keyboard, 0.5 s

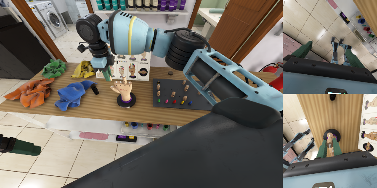R -164 315 365, 0 100 0, 5 0 100, 19. L -329 280 14, 0 100 0, 91 0 41, 110. Base. Head -24 51. Camera 1313, 0 78 63, 100 0 0

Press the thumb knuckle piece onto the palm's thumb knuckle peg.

R> f44 x19
